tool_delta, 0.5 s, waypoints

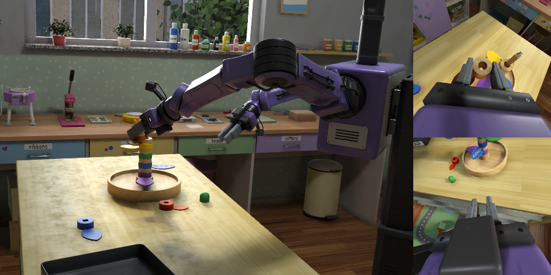R 87 402 1723, -62 58 -53, -65 0 76, 20. L -180 340 1461, -66 57 49, 60 0 80, 41. Camera 543, 1 23 97, 100 -6 0

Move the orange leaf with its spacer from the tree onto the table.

R500501499 L365428531483500512495
